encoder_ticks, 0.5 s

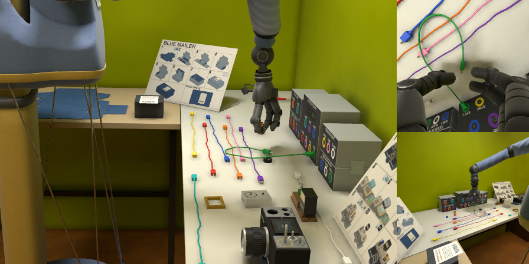R joints 96 37 -117 110 -70 -10 118, 712 -220 82, 8 -8 -99, 73 68 0, 26, tips 0 -25 158, 15 24 160, -15 23 160. Torso joints 799. Base. Camera 89 -1874 640, 21 93 -31, 98 -22 3
3137,2474,718,3297,1257,1936,3390,26,0,-25,158,15,24,160,-15,23,160,799,0,0,2048

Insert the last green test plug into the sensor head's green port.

3082,2460,698,3256,1303,1897,3355,26,0,-25,159,15,24,160,-15,23,160,802,0,0,2048
